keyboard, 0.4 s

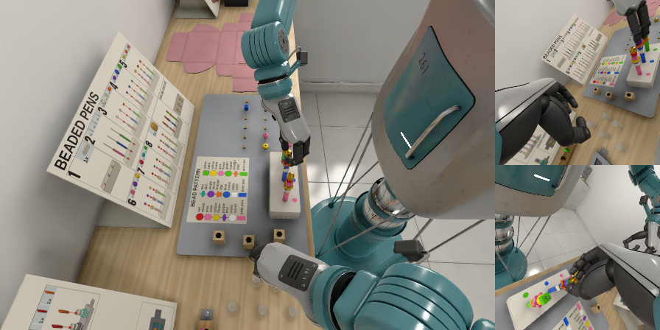R 86 486 355, 0 100 1, 41 1 -91, 17, tips 15 31 124, 24 64 126, 6 63 126. L 48 447 85, 0 100 0, 85 0 -53, 13, tips 17 -27 106, 17 -66 107, 6 -44 74. Base. Camera 660, -1 84 55, 100 1 0

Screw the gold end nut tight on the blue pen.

R> d1 r1 q46 x1
